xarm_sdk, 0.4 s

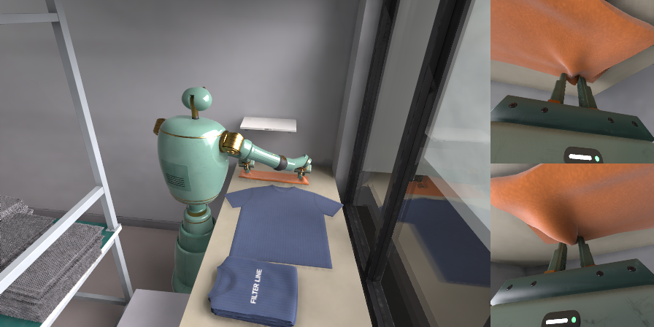R 623 -476 828, 55 20 -81, -33 94 1, 22. L 517 -94 825, 54 20 -82, -34 94 0, 22. Base. Camera -1182 -943 1877, 79 40 -47, 46 -89 1
right.set_servo_cartesian([623.5, -475.8, 827.7, 179.6, 35.6, -161.2])
right.set_gripper_position(171)
left.set_servo_cartesian([517.1, -93.9, 825.4, -179.9, 35.1, -160.0])
left.set_gripper_position(173)
base.move(0.0, 0.0, 0.0)

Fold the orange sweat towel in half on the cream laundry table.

right.set_servo_cartesian([625.2, -480.1, 827.2, 179.5, 35.5, -161.2])
right.set_gripper_position(240)
left.set_servo_cartesian([515.9, -89.1, 826.8, -179.9, 35.1, -160.0])
left.set_gripper_position(235)
base.move(-0.2, -0.1, 0.0)
